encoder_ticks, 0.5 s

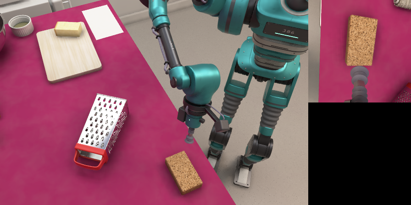R joints -30 141 43 94 -76 52 -23, 513 -181 111, 39 2 -92, 85 -39 35, 40. Torso joints 431. Camera 923 -119 793, -58 -23 -79, -35 94 -1
1708,3647,2535,3113,1181,2645,1790,40,431

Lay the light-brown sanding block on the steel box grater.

1568,3657,2631,3044,1083,2647,1812,40,433
